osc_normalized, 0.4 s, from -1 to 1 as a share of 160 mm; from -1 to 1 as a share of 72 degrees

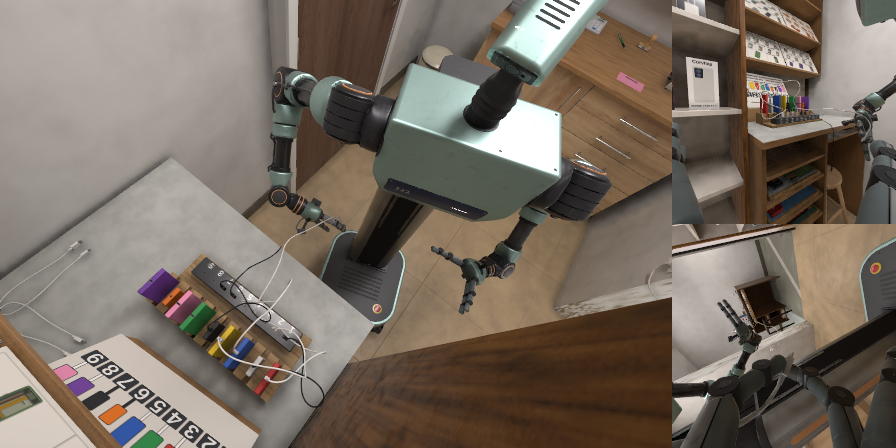R 93 -181 880, 0 94 -35, -31 -33 -89, 45, tips 0 -6 144, 12 104 128, -12 8 145. L 164 170 947, 56 -80 20, -81 -58 -5, 126, tips 0 96 132, 12 -103 128, -12 -103 128. Base. Camera 558 -167 1848, -44 -3 -90, -32 94 12

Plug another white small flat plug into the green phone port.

[0.119, -0.026, 0.492, 0.037, -0.187, 0.363, 0.52, 0.000, 0.000, 0.000, 0.000, 0.000, 0.000, 0.000, 0.000, 0.000, 0.001, -0.002, 0.000, 0.000, 0.000, 0.000, -1.00, 0.000, 0.000, 0.000, 0.000, 0.000, 0.000, 0.000, 0.000, 0.000, 0.000, 0.000, 0.000]
